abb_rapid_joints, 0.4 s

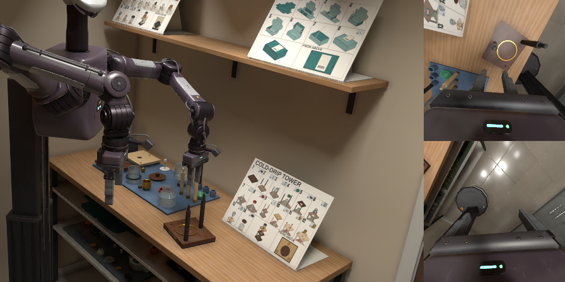R joints 31 129 -30 140 -67 26 125, 269 -396 416, 0 0 -100, 0 -100 0, 110. L joints 84 39 -105 96 -72 -7 113, 468 170 211, 0 0 -100, -55 -83 0, 34. Torso joints 917. Base. Camera 502 -1574 997, 1 94 -33, 99 2 10
T_ROB_R: MoveAbsJ [30.7,129.1,-30.0,139.6,-67.5,25.7,124.5], vmax, fine, tool0;
T_ROB_R: g_MoveTo 110.0;
T_ROB_L: MoveAbsJ [83.9,38.7,-104.9,95.9,-71.6,-6.7,113.3], vmax, fine, tool0;
T_ROB_L: g_MoveTo 34.4;
Set_torso [917.1];
Set_base [0.0,0.0,0.0];

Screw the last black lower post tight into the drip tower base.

T_ROB_R: MoveAbsJ [30.7,129.2,-29.8,139.5,-67.6,25.9,124.5], vmax, fine, tool0;
T_ROB_L: MoveAbsJ [83.3,52.6,-104.4,94.6,-70.4,-5.5,113.3], vmax, fine, tool0;
Set_torso [915.9];
Set_base [0.0,-0.1,0.0];
